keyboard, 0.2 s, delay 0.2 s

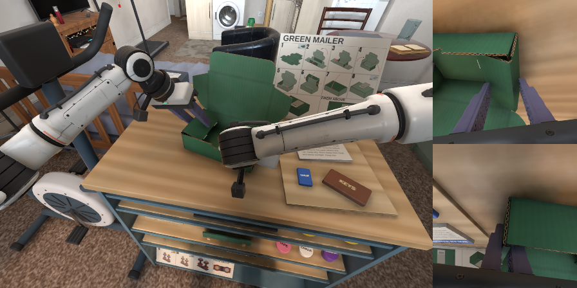R 121 406 395, 33 69 64, -89 1 45, 9. L -53 371 486, 44 83 34, -86 28 42, 50. Base. Head 5 44. Camera 432, 0 69 72, 100 0 0

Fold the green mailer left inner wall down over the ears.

R> r7 s2 k1 j1 z15 L> a6 f5 w1 i7 q1 j1 x31
